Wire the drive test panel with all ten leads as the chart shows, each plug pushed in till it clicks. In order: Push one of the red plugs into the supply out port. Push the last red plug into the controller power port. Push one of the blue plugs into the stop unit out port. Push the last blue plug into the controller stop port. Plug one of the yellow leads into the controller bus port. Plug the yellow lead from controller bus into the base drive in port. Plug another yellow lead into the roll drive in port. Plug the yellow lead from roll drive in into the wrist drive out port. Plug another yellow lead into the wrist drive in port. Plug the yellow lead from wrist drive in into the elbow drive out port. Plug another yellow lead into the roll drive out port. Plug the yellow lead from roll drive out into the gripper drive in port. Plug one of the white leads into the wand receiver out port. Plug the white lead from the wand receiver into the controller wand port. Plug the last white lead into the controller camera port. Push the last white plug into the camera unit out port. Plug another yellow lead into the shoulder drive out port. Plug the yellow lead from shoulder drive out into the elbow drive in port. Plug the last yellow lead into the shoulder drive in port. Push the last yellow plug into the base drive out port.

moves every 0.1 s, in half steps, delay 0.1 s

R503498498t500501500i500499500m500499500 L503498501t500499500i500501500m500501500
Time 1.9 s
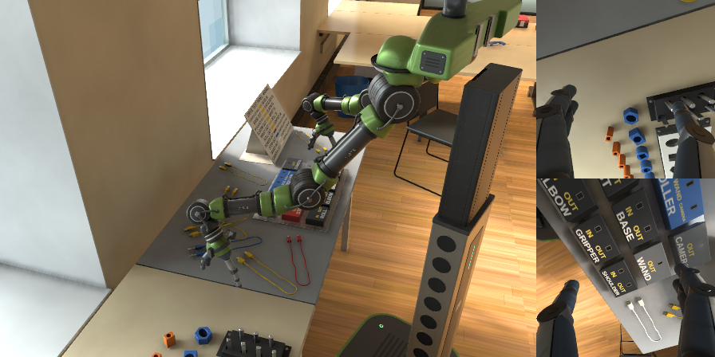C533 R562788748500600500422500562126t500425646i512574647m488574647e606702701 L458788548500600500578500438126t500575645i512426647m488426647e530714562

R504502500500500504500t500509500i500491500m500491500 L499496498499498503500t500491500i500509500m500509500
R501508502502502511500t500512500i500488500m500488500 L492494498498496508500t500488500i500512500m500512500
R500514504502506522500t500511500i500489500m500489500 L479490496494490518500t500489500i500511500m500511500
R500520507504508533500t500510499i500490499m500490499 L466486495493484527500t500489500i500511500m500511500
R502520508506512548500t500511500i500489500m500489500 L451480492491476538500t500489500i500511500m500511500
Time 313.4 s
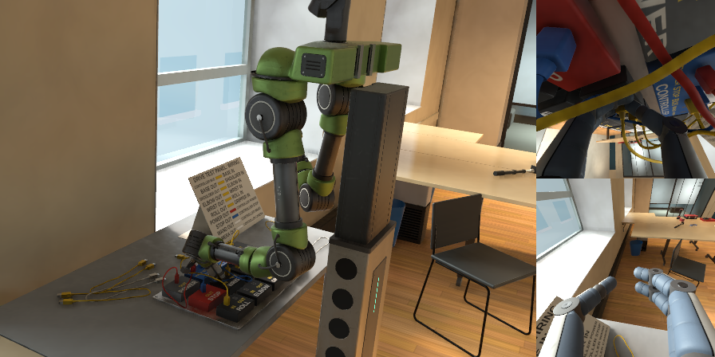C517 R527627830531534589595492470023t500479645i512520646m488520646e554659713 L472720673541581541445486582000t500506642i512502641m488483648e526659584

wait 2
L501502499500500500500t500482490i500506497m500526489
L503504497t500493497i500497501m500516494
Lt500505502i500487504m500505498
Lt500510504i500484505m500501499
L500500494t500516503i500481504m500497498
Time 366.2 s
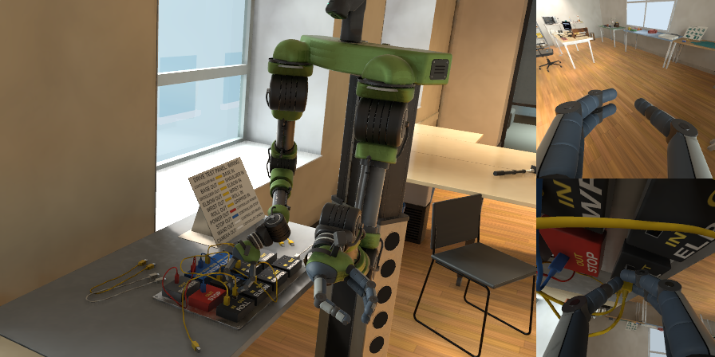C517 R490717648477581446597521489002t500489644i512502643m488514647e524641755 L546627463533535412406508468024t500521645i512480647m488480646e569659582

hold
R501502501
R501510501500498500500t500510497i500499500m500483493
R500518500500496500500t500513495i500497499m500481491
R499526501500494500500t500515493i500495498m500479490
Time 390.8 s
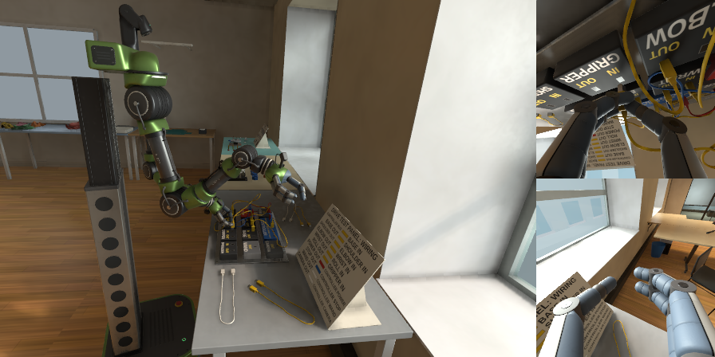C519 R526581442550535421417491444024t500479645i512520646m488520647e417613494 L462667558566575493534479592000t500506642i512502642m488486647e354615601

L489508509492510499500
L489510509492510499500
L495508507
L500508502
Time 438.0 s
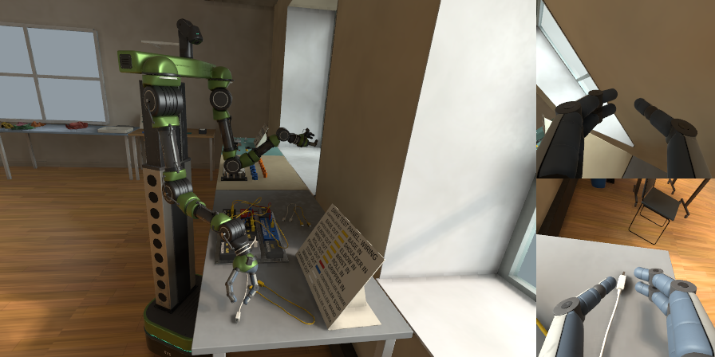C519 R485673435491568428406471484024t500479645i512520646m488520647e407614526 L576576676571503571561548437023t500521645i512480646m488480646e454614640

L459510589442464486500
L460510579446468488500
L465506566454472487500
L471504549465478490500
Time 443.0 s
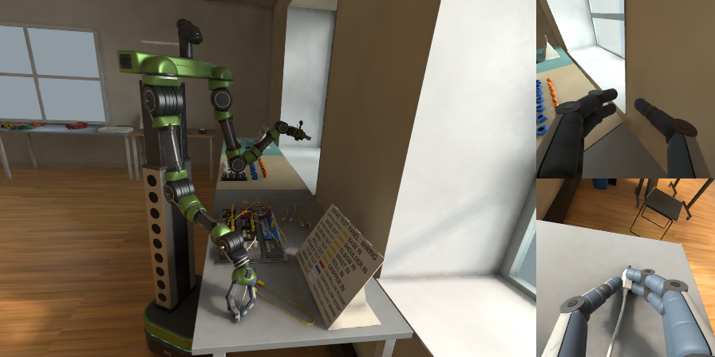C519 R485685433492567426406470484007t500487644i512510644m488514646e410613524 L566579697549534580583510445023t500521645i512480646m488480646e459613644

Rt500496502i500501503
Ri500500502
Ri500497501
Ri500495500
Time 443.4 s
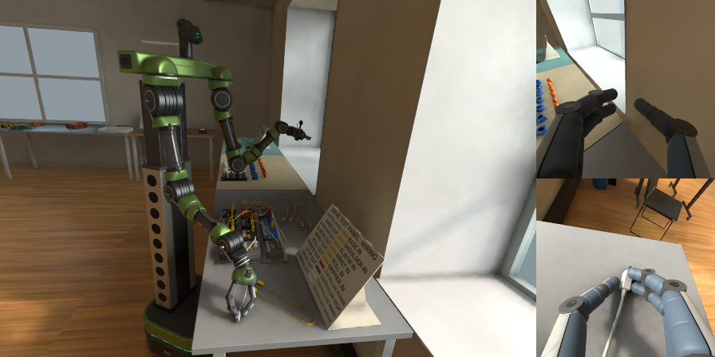C519 R485684433492567426406471484012t500484646i512511647m488515646e410613524 L566579697549534580583509445023t500521645i512480646m488480646e459613644

Ri500495500
Rt500501499i500499499
Rt500507498i500497498m500496499
Rt500504500i500497500m500497500
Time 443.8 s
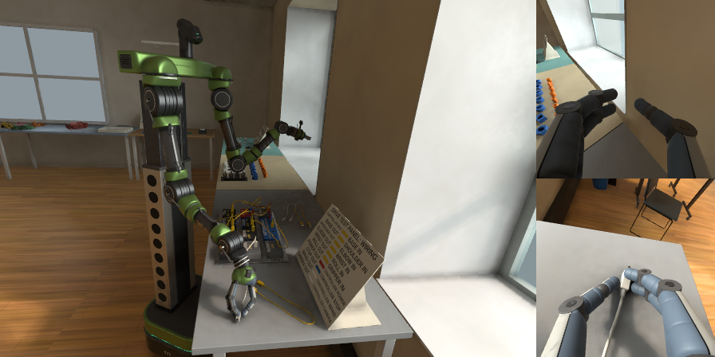C519 R485684433492567426406471484009t500484645i512507646m488515646e410613524 L566579697549534580583510445023t500521645i512480646m488480646e459613644

Rt500504501m500496501
Rt500499500i500501500m500499500
Rt500505497i500498498m500496498
Rt500510494i500495496m500493496
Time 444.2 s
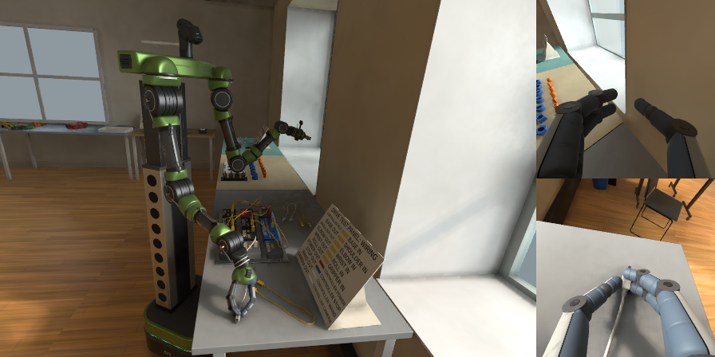C519 R485684433492566426406471484005t500487646i512505646m488513647e410613524 L566579697549534580583509445023t500521645i512480646m488480646e459613644

Rt500507497i500497498m500495498
Rt500507498i500497499m500494498
Rt500506498m500493497
Rm500492497
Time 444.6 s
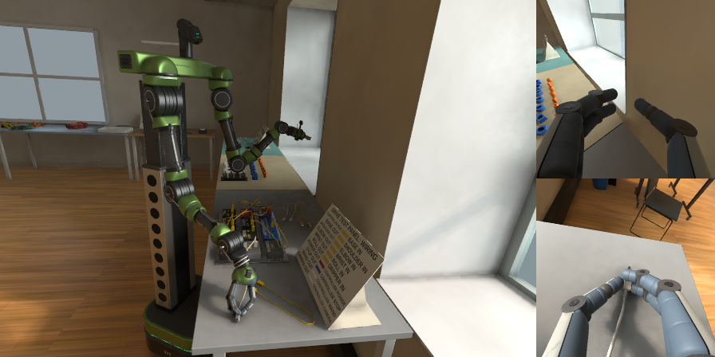C519 R485684433492566426406471484001t500489644i512503644m488513646e410613524 L566579697549534580583509445023t500521645i512480646m488480646e459613644

Rt500507497i500497499m500491496
hold
hold
hold
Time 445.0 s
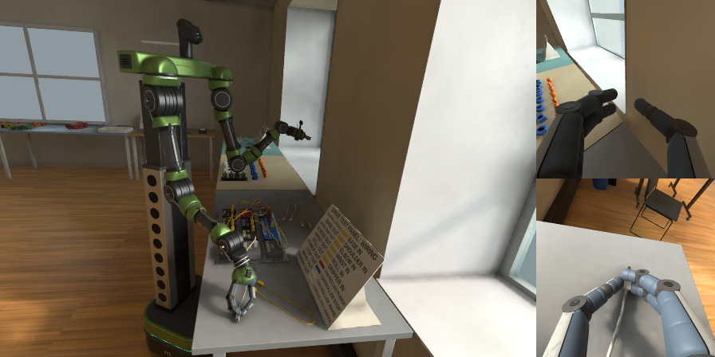C519 R485684433492566426406471484001t500490644i512503644m488512646e410613524 L566579697549534580583509445023t500521645i512480646m488480646e459613644

R498492500t500509496i500496499m500490496
R498484500t500515493i500492497m500485494
R498464498t500515492i500491496m500484493
R500446498i500491496
R504426502496496502500t500508497i500497499m500487495
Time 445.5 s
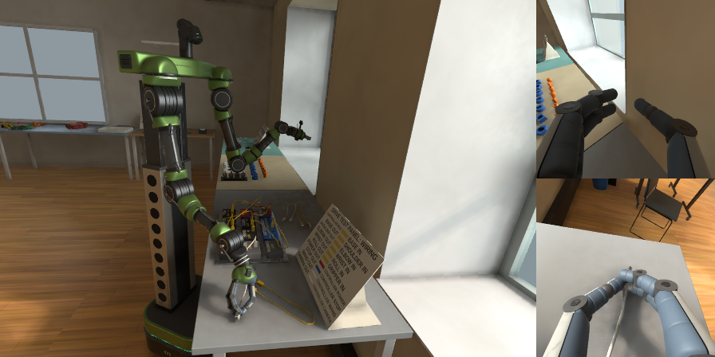C519 R485682433492567426406470483000t500491643i512499643m488513646e409614524 L566579697549534580583510445023t500521645i512480646m488480646e459613644

R509416505493490507500t500507498i500498499
R517414510485482514500
R524420515478472519500t500508497
R535432522471462525500
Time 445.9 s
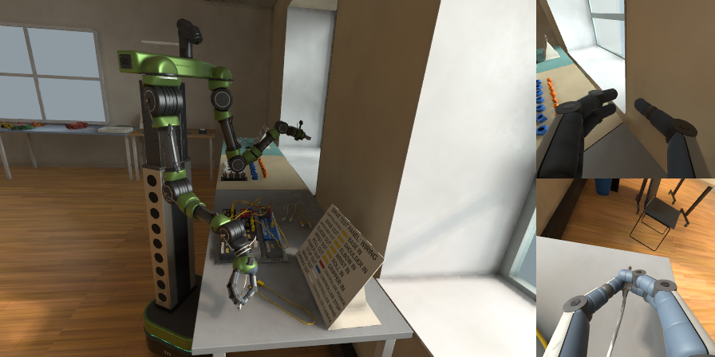C519 R486670433494564423408467480000t500490644i512499644m488513646e407614526 L566579697549534580583509445023t500521645i512480646m488480646e459613644

R543444529467454530500
R552452535463450532500
R555456540461450532500
R557456546459448533500
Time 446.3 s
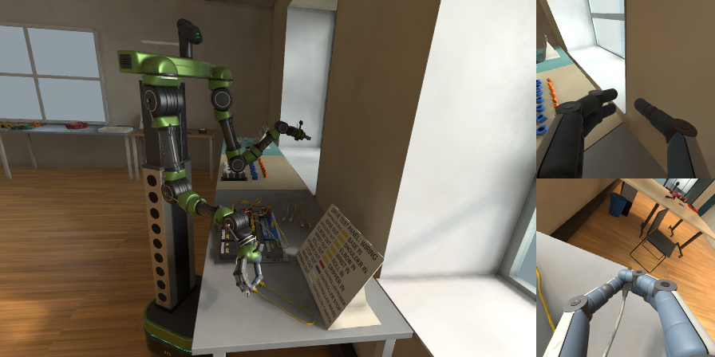C519 R493660437503550414420450468000t500490644i512499644m488513646e406614528 L566579697549534580583510445023t500521645i512480646m488480646e459613644

R558456550459448533500t500510496i500496498m500486494
R558458554459448533500t500508497i500497499m500487495
R559460558461450530500
R559460562459450531500
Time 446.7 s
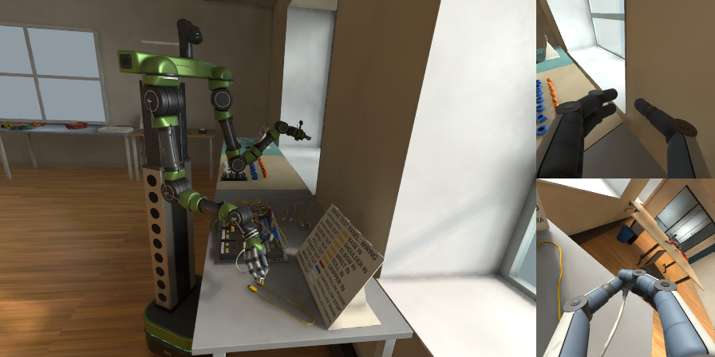C519 R503653444521533408441429461000t500491644i512499644m488513646e405615531 L566579697549534580583510445023t500521645i512480646m488480646e459613644

R558462566459450531500
R556464570459448531500
R554466575459448531500
R553468579459450531500
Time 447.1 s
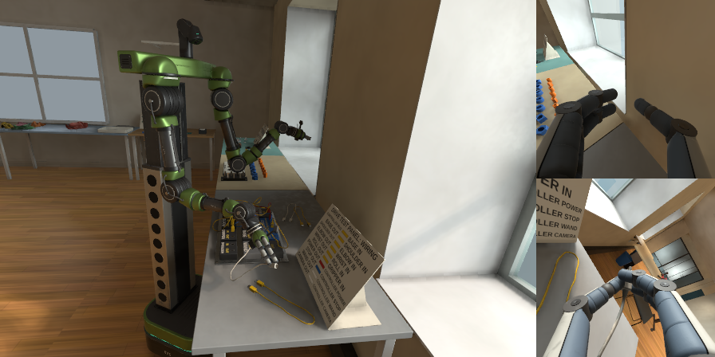C519 R513647454542518411464413466000t500490644i512499644m488512646e404615532 L566579697549534580583510445023t500521645i512480646m488480646e459613644

R551470583459450531500
R548474587457450529500
R544474590457450529500
R540478592457450529500
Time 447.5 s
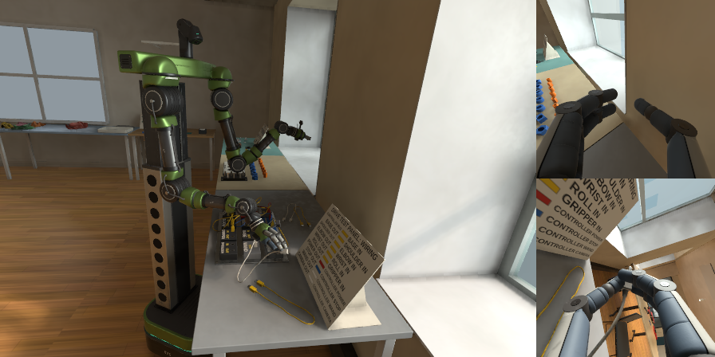C519 R522642467563508423488403480000t500490644i512499644m488512646e402615534 L566579697549534580583509445023t500521645i512480646m488480646e459613644

R537480595457452529500
R533484595457452529500
R531486597455452527500
R527490598455452527500
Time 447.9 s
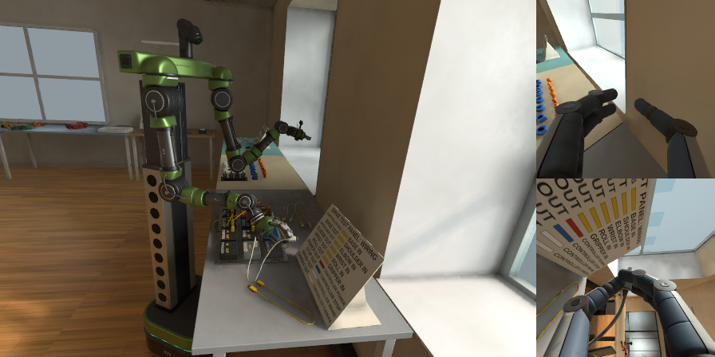C519 R529639483581503441506400503000t500490644i512499644m488512646e400615535 L566579697549534580583509445023t500521645i512480646m488480646e459613644

R523492600455454527500
R517494599455454527500
R511496599455454527500
R507500598455454527500
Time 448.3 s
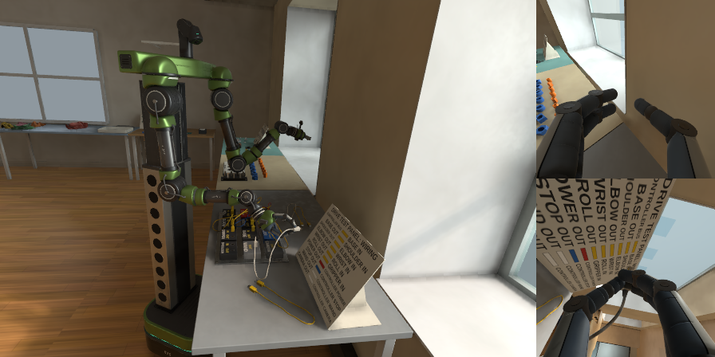C519 R533638499592504462517406530000t500490644i512499644m488512646e399615536 L566580697549534580583510445023t500521645i512480646m488480646e459613644

R503502598454454525500
R498504595454456525500
R494506593452456525500
R490508590452458525500
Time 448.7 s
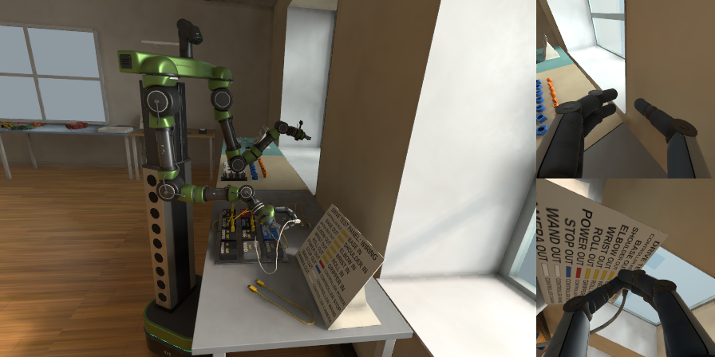C519 R535638515598512484519419556000t500490644i512499644m488512646e397615536 L566579697549534580583509445023t500521645i512480646m488480646e459613644

R486510588452458525500
R483510584452458523500
R479512581450458524500
R476512577450458524500
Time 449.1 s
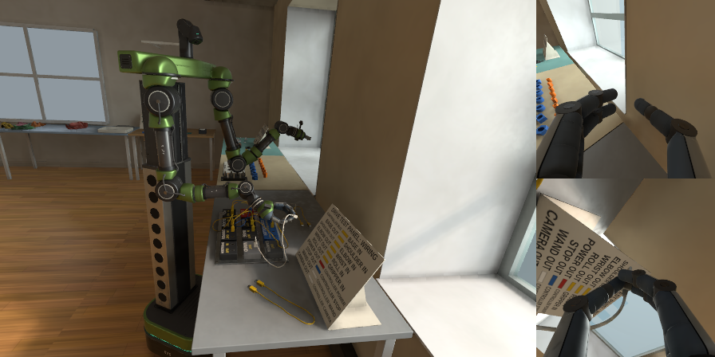C519 R533640529597524502513439578000t500490644i512499644m488512646e395615536 L566580697549534580583509445023t500521645i512480646m488480646e459613644

R472514574450460524500
R469514568450460522500m500486494
R467514564450462522500
R464514558450462522500
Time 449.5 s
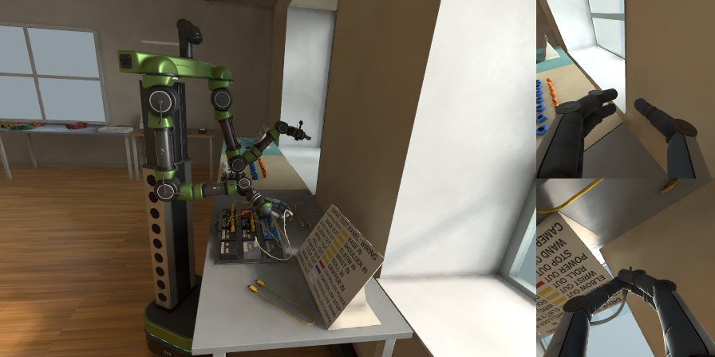C519 R529643542591538515500464593000t500490644i512499644m488512646e393615536 L566580697549534580583509445023t500521645i512480646m488480646e459613644

R462512554450464522500
R461510551450464520500
R461510545452466517500
R471506529463476514500
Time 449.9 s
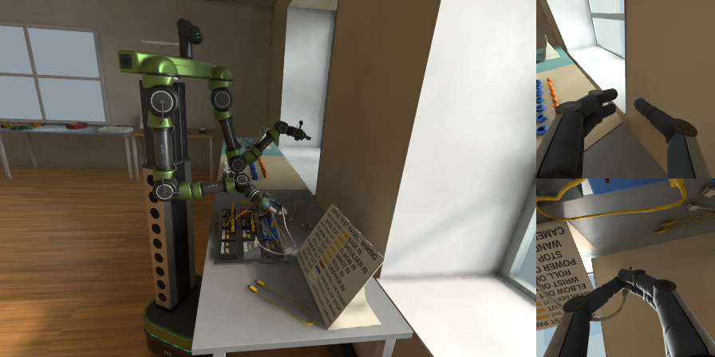C519 R524645551582553519484490598000t500490644i512499644m488512646e391615535 L566580697549534580583509445023t500521645i512480646m488480646e459613644

R482504516479486508500
R491500507492494503500
R496500500
hold
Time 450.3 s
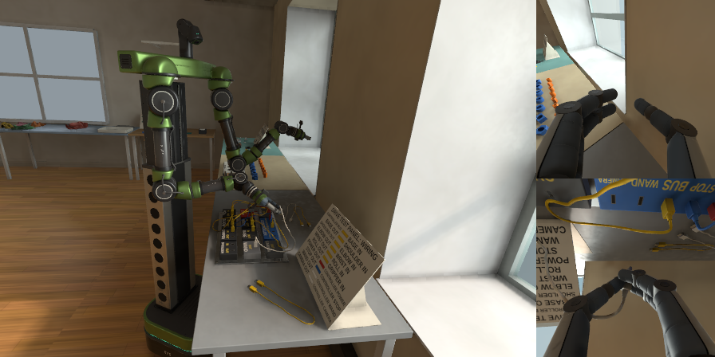C519 R520646555577561519473504596000t500490644i512499644m488512646e390615534 L566580697549534580583509445023t500521645i512480646m488480646e459613644

hold
hold
hold
hold
hold
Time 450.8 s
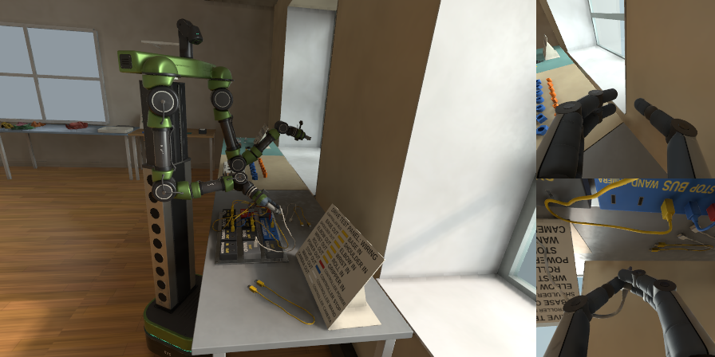C519 R520646555577561519473504596000t500490644i512499644m488512646e390615534 L566580697549534580583509445023t500521645i512480646m488480646e459613644

hold
R485502508485490506500
R472506519469480511500
R466516524459474515500
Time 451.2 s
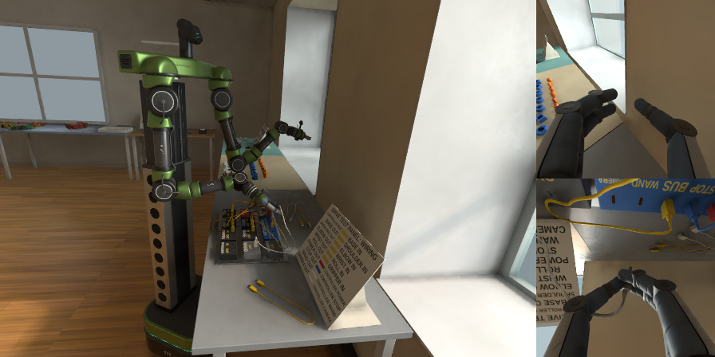C519 R520647555576562519472505596000t500490644i512499644m488512646e390615534 L566580697549534580583509445023t500521645i512480646m488480646e459613644

R468528524459476513500
R476550517467482510500
R483572510477488507500
R489586505486492504500
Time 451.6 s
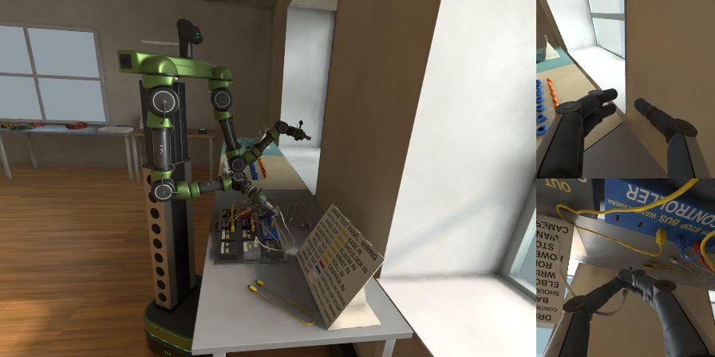C519 R515651558570571514460522589000t500490644i512499644m488512646e389615533 L566579697549534580583509445023t500521645i512480646m488480646e459613644

R492588501
R492574501
R492556501500498500500
R494534501
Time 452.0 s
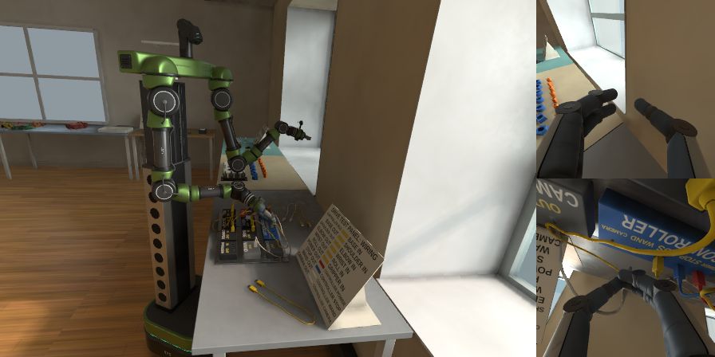C519 R514664559568572512456527586000t500490644i512499644m488512646e390615534 L566580697549534580583510445023t500521645i512480646m488480646e459613644

hold
hold
hold
hold
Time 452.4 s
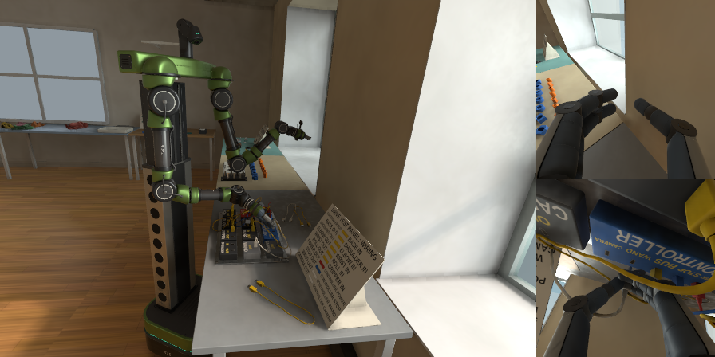C519 R513669559568572513456527586000t500490644i512499644m488512646e390615534 L566579697549534580583509445023t500521645i512480646m488480646e459613644

R498500498500496504500
R500502500503492506500
R502502502503490508500
R504502502503490508500
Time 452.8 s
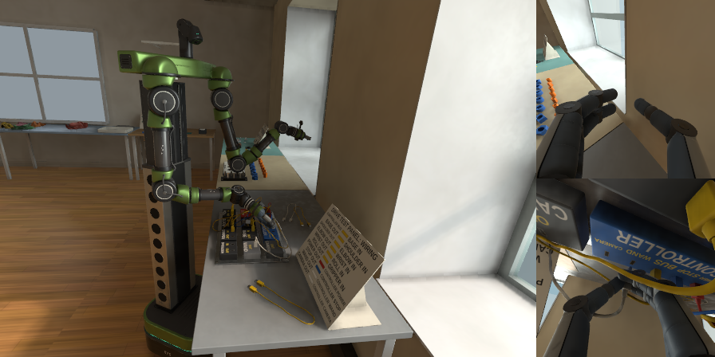C519 R514669559566574514453525585000t500490644i512499644m488512646e390615534 L566580697549534580583509445023t500521645i512480646m488480646e459613644

R502502502503492506500
R500500500
hold
hold
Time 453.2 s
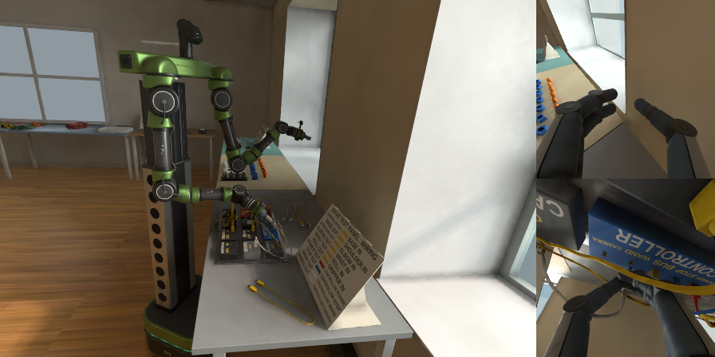C519 R514669560563575518449523583000t500490644i512499644m488512646e390615534 L566580697549534580583510445023t500521645i512480646m488480646e459613644

hold
R494502499
R492504497
R489506495502500502500
R489506495
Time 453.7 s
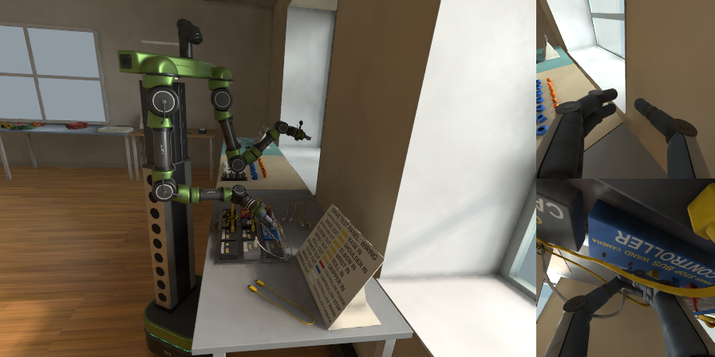C519 R514670559563576518449523583000t500490644i512499644m488512646e390615534 L566580697549534580583509445023t500521645i512480646m488480646e459613644

R494506499
R500506502
R504506504
R507504505
